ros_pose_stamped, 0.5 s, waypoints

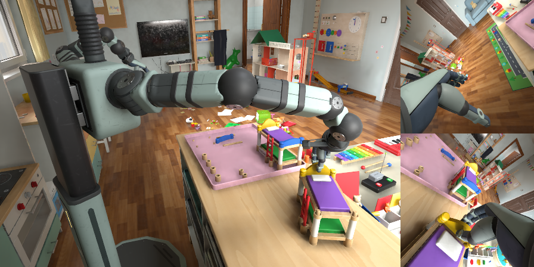R 438 -586 134, 0 3 -100, 78 63 2, 11, tips 13 26 105, 20 50 106, 5 51 105, -8 36 47. L 396 347 284, -1 0 -100, -100 0 1, 81, tips 13 10 103, 18 -89 104, 3 -89 105, -11 -90 102. Base. Camera -256 -857 572, 59 69 -42, 74 -67 -6
right_pose: {position: {x: 0.4380, y: -0.5864, z: 0.1338}, orientation: {x: -0.431, y: -0.902, z: -0.013, w: 0.008}}
right_gripper: {position: 0.0111}
right_thumb: {thumb_x: 0.0128, thumb_y: 0.0264, thumb_z: 0.1046}
right_index: {index_x: 0.0196, index_y: 0.0497, index_z: 0.1057}
right_middle: {middle_x: 0.0050, middle_y: 0.0506, middle_z: 0.1054}
right_ring: {ring_x: -0.0083, ring_y: 0.0357, ring_z: 0.0473}
left_pose: {position: {x: 0.3962, y: 0.3466, z: 0.2841}, orientation: {x: 0.707, y: -0.707, z: -0.004, w: 0.002}}
left_gripper: {position: 0.0806}
left_thumb: {thumb_x: 0.0126, thumb_y: 0.0103, thumb_z: 0.1033}
left_index: {index_x: 0.0177, index_y: -0.0890, index_z: 0.1043}
left_middle: {middle_x: 0.0034, middle_y: -0.0895, middle_z: 0.1053}
left_ring: {ring_x: -0.0106, ring_y: -0.0901, ring_z: 0.1021}
base: {forward: 0.0000, left: 0.0000, turn_left: 0.000}

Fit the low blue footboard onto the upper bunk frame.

right_pose: {position: {x: 0.4371, y: -0.5864, z: 0.1337}, orientation: {x: -0.431, y: -0.902, z: -0.013, w: 0.008}}
right_gripper: {position: 0.0249}
right_thumb: {thumb_x: 0.0128, thumb_y: 0.0204, thumb_z: 0.1046}
right_index: {index_x: 0.0194, index_y: 0.0581, index_z: 0.1057}
right_middle: {middle_x: 0.0051, middle_y: 0.0571, middle_z: 0.1054}
right_ring: {ring_x: -0.0082, ring_y: 0.0335, ring_z: 0.0546}
left_pose: {position: {x: 0.3960, y: 0.3467, z: 0.2842}, orientation: {x: 0.707, y: -0.707, z: -0.003, w: 0.003}}
base: {forward: -0.0001, left: 0.0000, turn_left: 0.000}
